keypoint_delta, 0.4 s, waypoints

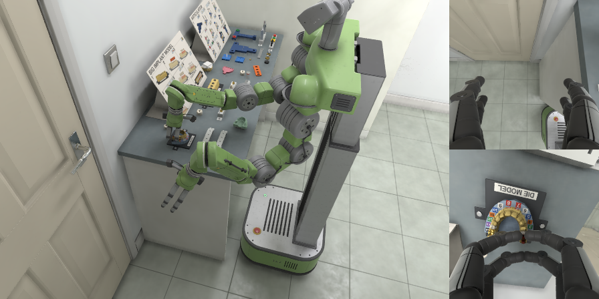R -196 1043 1097, -14 99 0, -3 0 -100, 3, tips 18 -10 131, 18 9 131, -18 6 130, -18 -6 130. L -139 959 728, -44 89 12, 27 0 96, 126, tips 18 74 147, 18 -74 147, -18 -74 147, -18 74 147. Base. Camera 1085, 2 71 70, 100 -3 0

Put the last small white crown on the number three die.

R499495501501499504502500495t500498500i500501500m500501500r500499500 L500500500 B500500500
